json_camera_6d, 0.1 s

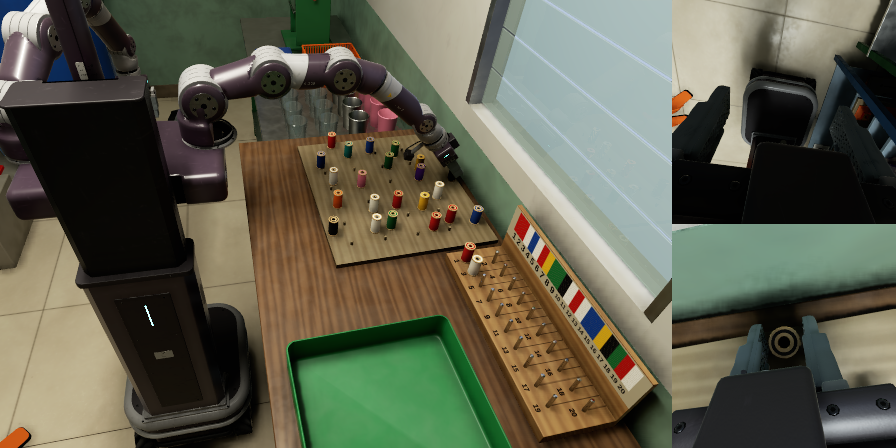R 351 -164 1380, 56 50 66, 22 68 -70, 34. L -640 -361 1522, -5 73 68, 98 -11 18, 94. Base. Camera 862, 5 -73 -68
{"right": {"position": [0.351, -0.164, 1.380], "rotation": [0.800, -0.538, -0.266, 0.224, 0.678, -0.700], "gripper": 0.034}, "left": {"position": [-0.640, -0.361, 1.522], "rotation": [-0.206, -0.676, 0.707, 0.977, -0.108, 0.181], "gripper": 0.094}, "base": [0.000, 0.000, 0.000]}

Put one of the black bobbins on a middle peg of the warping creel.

{"right": {"position": [0.351, -0.164, 1.380], "rotation": [0.800, -0.538, -0.266, 0.224, 0.678, -0.700], "gripper": 0.022}, "left": {"position": [-0.640, -0.361, 1.522], "rotation": [-0.206, -0.677, 0.707, 0.978, -0.109, 0.180], "gripper": 0.094}, "base": [0.000, 0.000, 0.000]}
